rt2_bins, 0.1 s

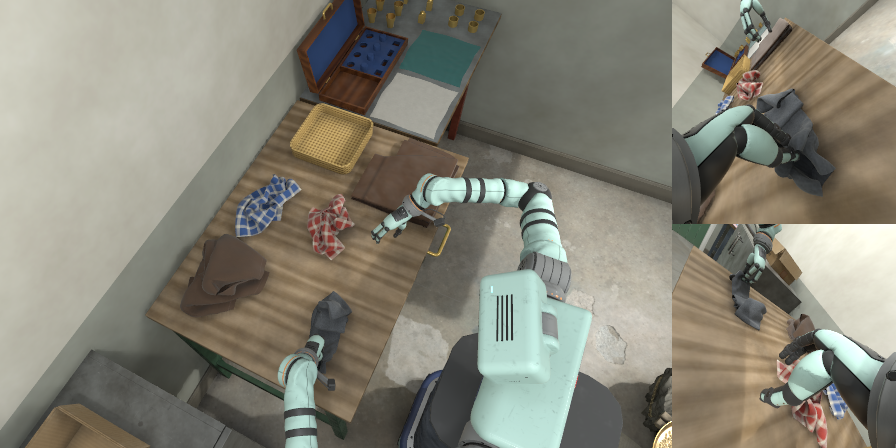R 483 -285 902, 17 20 -96, 62 74 26, 49, tips 13 9 104, 17 70 105, 4 70 105. L 514 94 852, 0 0 -100, -26 97 0, 0, tips 13 -29 106, 18 -43 106, 2 -41 104. Base. Camera 256 355 2148, 26 -43 -86, -89 -45 -5

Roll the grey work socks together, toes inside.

0 128 128 128 128 128 128 100 128 128 128 128 128 128 128 128 128 129 121 133 126 128 126 255 128 128 128 128 128 128 128 128 128 128 128 128
